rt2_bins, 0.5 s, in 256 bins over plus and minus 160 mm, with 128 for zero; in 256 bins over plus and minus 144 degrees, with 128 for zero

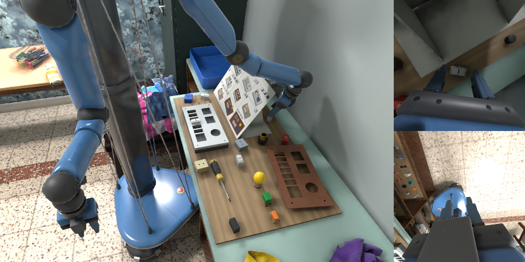R 299 -420 931, 0 0 -100, -50 -86 0, 33. L 389 526 870, -39 -11 -91, -27 96 0, 57. Base. Camera 775 -460 1681, -48 53 -69, 74 67 0

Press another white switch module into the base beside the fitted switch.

0 128 128 128 128 128 128 165 127 127 120 128 128 128 100 128 128 128
